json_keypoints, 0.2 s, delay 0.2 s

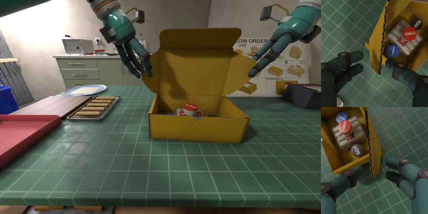R 547 -257 161, 14 46 -88, 88 -46 -10, 34, tips 0 -26 145, 12 25 147, -12 25 147. L 562 50 158, 19 -42 -88, -80 -59 11, 34, tips 0 26 146, 12 -25 147, -12 -25 146. Base. Head 0 26. Camera 195 0 219, 90 0 -43, 0 -100 0
{"right": {"points": [530.0, -312.0, 266.6, 523.2, -244.2, 164.2, 570.4, -268.8, 158.7], "thumb": [0.0, -25.8, 145.3], "index": [11.5, 25.1, 146.6], "middle": [-11.5, 24.6, 146.7]}, "left": {"points": [538.9, 100.7, 264.3, 540.4, 33.9, 161.0, 583.2, 65.5, 155.1], "thumb": [0.0, 25.8, 145.8], "index": [11.5, -24.7, 146.7], "middle": [-11.5, -25.0, 146.4]}, "base": [0.0, 0.0, 0.000], "head": [0.000, 0.449]}

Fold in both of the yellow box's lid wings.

{"right": {"points": [535.4, -303.0, 265.2, 535.4, -238.6, 162.0, 569.4, -256.4, 158.2], "thumb": [0.0, -17.4, 145.3], "index": [11.5, 16.9, 146.6], "middle": [-11.5, 16.4, 146.7]}, "left": {"points": [545.1, 92.5, 262.3, 553.6, 30.6, 158.2, 583.2, 52.4, 154.2], "thumb": [0.0, 15.7, 145.8], "index": [11.5, -16.5, 146.7], "middle": [-11.5, -17.1, 146.4]}, "head": [0.002, 0.448]}
